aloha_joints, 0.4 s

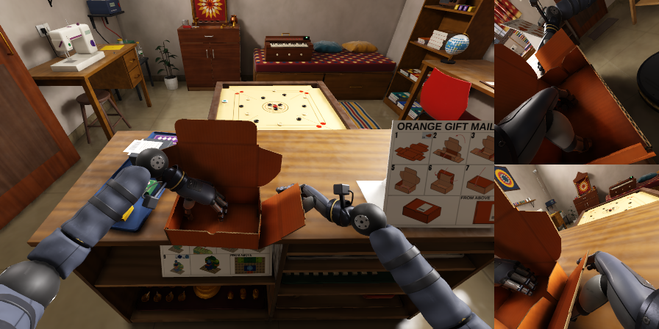R joints 17 34 -23 104 64 -42 43, 554 -100 52, 4 87 -50, 100 -4 0, 96, tips 14 -10 123, 21 104 125, 4 107 125, -13 107 122, -28 104 102. L joints 46 31 -42 85 81 -82 -55, 540 122 17, 1 -1 -100, -1 100 -1, 74, tips 15 -2 124, 21 -91 125, 4 -91 125, -12 -92 122, -27 -91 108. Torso joints 615. Base. Head 0 40. Camera 133 -1 556, 77 0 -64, 0 -100 0
[0.807, 0.532, -0.729, 1.484, 1.408, -1.437, -0.957, 0.77, 0.015, -0.002, 0.124, 0.021, -0.091, 0.125, 0.004, -0.091, 0.125, -0.012, -0.092, 0.122, -0.027, -0.091, 0.108, 0.297, 0.591, -0.406, 1.816, 1.126, -0.738, 0.758, 1.00, 0.014, -0.010, 0.123, 0.021, 0.104, 0.125, 0.004, 0.107, 0.125, -0.013, 0.107, 0.122, -0.028, 0.104, 0.102, 0.615, 0.000, 0.000, 0.000, 0.001, 0.698]

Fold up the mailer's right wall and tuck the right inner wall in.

[0.793, 0.527, -0.736, 1.461, 1.404, -1.427, -0.973, 0.61, 0.018, -0.011, 0.125, 0.021, -0.091, 0.125, 0.004, -0.089, 0.126, -0.012, -0.092, 0.122, -0.028, -0.093, 0.108, 0.304, 0.482, -0.453, 2.029, 0.651, -1.057, 1.235, 1.00, 0.018, -0.008, 0.123, 0.021, 0.106, 0.125, 0.004, 0.107, 0.125, -0.013, 0.107, 0.122, -0.028, 0.104, 0.102, 0.614, 0.000, 0.000, 0.000, 0.000, 0.698]
